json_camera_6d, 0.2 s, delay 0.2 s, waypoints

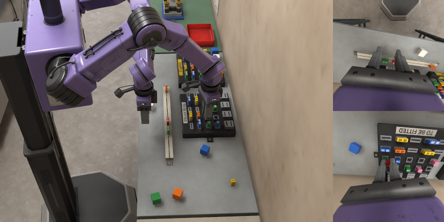R 153 5 1458, 0 72 70, -28 -67 69, 13. L -78 19 1441, 1 71 70, -2 -70 71, 39. Base. Camera 1987, -1 -72 -70
{"right": {"position": [0.153, 0.005, 1.458], "rotation": [-0.960, 0.195, -0.201, -0.280, -0.667, 0.690], "gripper": 0.013}, "left": {"position": [-0.078, 0.019, 1.441], "rotation": [-1.000, 0.021, -0.010, -0.022, -0.701, 0.713], "gripper": 0.039}, "base": [0.000, 0.000, 0.000]}

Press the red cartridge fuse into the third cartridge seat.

{"right": {"position": [0.160, -0.028, 1.532], "rotation": [-0.999, 0.028, -0.023, -0.036, -0.699, 0.714], "gripper": 0.000}, "left": {"position": [-0.078, 0.019, 1.441], "rotation": [-1.000, 0.025, -0.018, -0.031, -0.701, 0.713], "gripper": 0.039}, "base": [0.000, 0.000, 0.000]}
